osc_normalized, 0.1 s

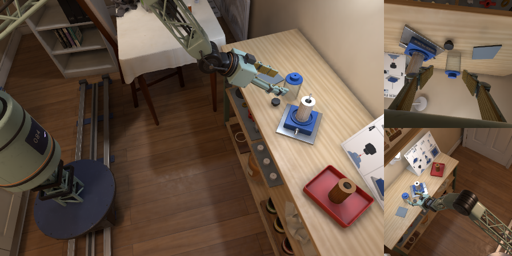R 1153 -41 136, 82 -4 -57, 4 100 0, 100. Camera 728 -718 887, 4 59 -81, 97 -21 -11

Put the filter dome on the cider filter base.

[0.005, 0.035, -0.008, -0.001, -0.001, 0.006, -0.14]
